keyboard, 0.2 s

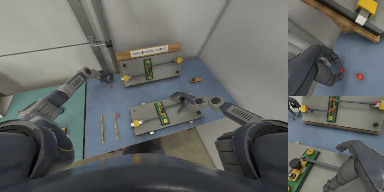R 220 614 293, -57 81 -14, -23 0 97, 96, tips 15 -12 123, 24 106 124, 6 106 126, -10 40 66, -21 39 60. L -293 657 529, 4 100 7, -50 8 -86, 24, tips 15 -27 125, 24 -66 125, 6 -66 125, -10 -40 66, -21 -39 60. Base. Head 0 60. Camera 691, 0 87 50, 100 0 0

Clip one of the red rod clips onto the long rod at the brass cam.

R> x1 L> f11
